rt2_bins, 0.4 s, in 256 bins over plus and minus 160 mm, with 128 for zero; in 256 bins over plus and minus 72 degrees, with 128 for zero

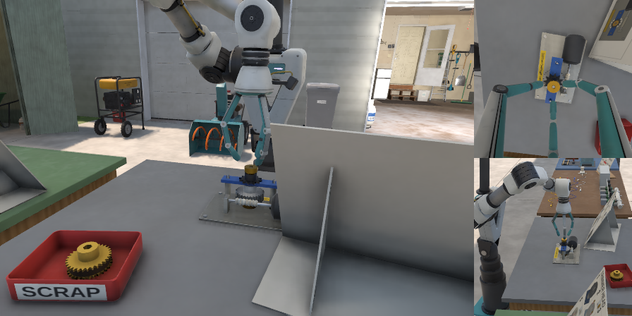R 450 71 133, 0 0 -100, 98 -20 0, 49, tips 0 -31 200, 27 15 200, -26 16 199. Base. Camera 1068 274 340, -89 -34 -31, -37 93 3

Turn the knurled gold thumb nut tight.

0 102 110 178 128 128 128 183 128 128 128 128 128 128 127 128 128 128 128 128
